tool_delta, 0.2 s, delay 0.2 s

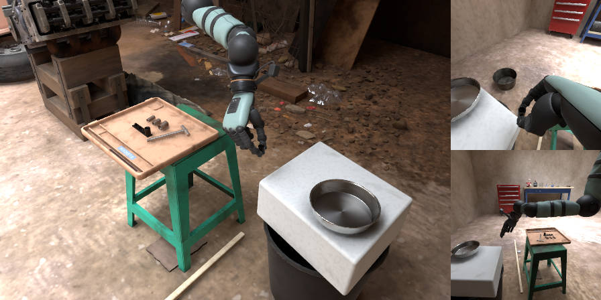R 80 514 700, 47 87 -17, -60 18 -78, 4, tips 16 32 124, 21 57 126, 5 45 65, -12 42 58, -28 40 52. Base. Camera 996, 0 59 80, 100 0 0

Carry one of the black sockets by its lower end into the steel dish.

R584488549509500492496t502512496i499488495m500500499r500501499l500500499 B500500500
